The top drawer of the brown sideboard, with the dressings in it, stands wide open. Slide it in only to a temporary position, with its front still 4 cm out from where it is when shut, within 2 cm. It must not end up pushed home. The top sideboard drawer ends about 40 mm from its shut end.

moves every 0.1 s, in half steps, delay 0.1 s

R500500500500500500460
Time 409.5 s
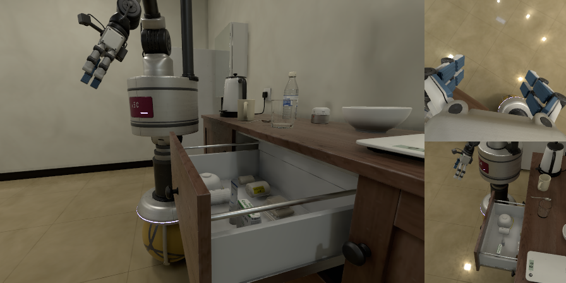C512 R411484396465584459441514579120e435354452

R503502495502496500460
R508506488506490499460
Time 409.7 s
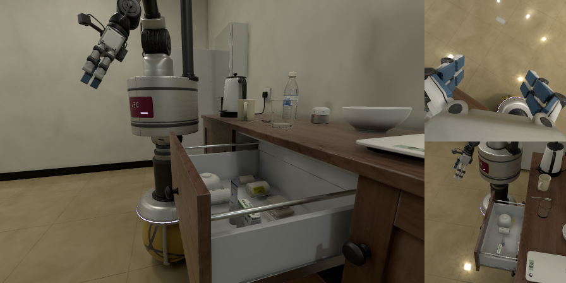C512 R412485396466585459440514579120e435354452

R516512478509480496500
R522516471513470495500
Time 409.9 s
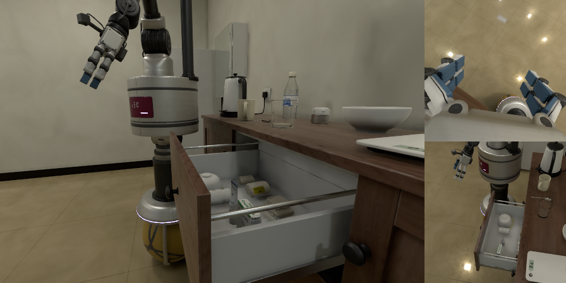C512 R413486394469586460436512576118e434354451

R526520468517464492460
R528522467517464492460
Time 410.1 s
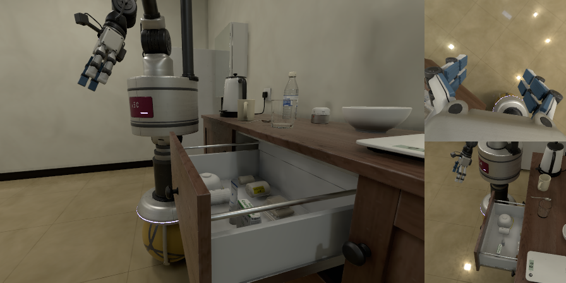C512 R415488391475589461427509568105e433356449

R528524467512464491460
R528524469510462492460
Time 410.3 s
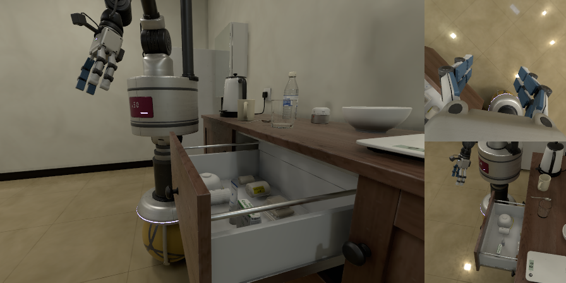C512 R418490388483591463420509559086e432357446

R529524471510462492460
R528524469509460492460
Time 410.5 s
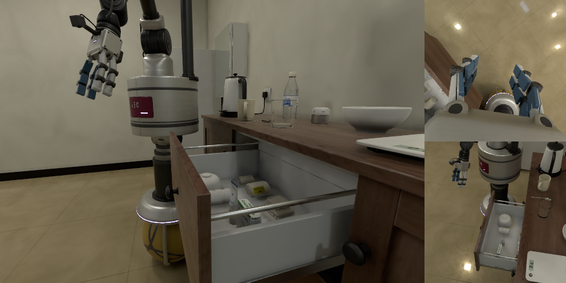C512 R421493385490593464413509548067e431359444

R529526471506460491460
R529524471504460491460
